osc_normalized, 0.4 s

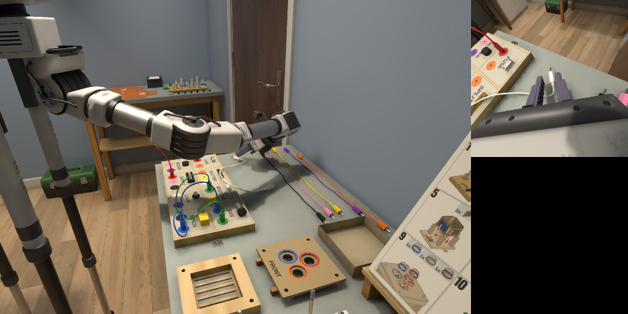R 746 80 838, -53 58 -61, 75 67 -1, 23. Base. Camera 455 -869 1285, 25 87 -43, 96 -28 -3

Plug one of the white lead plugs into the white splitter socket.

[0.000, 0.001, -0.018, 0.000, 0.000, 0.000, 0.59, 0.000, 0.000, 0.000]
